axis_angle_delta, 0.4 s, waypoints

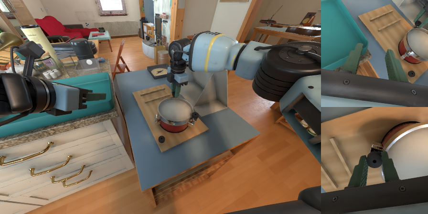R 665 -147 119, 1 0 -100, -96 -29 -1, 26. L 517 158 249, 73 -36 -58, -44 -90 0, 43. Base. Head -8 44. Camera 220 -11 456, 72 -9 -69, -13 -99 0

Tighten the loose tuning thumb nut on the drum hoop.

right position: -0.1 0.1 0.0; rotation: 0.01 0.01 -1.00 51.9; gripper: 3.7
left position: 0.0 0.0 0.0; rotation: -0.04 0.23 0.97 0.1
base: 0.0 0.0 0.0
